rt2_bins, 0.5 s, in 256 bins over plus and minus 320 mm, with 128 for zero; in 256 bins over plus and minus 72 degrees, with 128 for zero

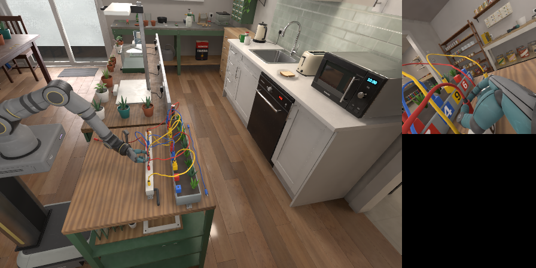R 624 -111 873, 97 -3 -26, -3 -100 0, 3, tips 16 27 90, 16 48 91, 6 38 53. Base. Camera 665 -833 1595, 22 75 -63, 97 -24 6

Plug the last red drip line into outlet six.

0 128 128 128 129 127 128 255 128 128 128 128 128 128 128 128 128 128 128 128
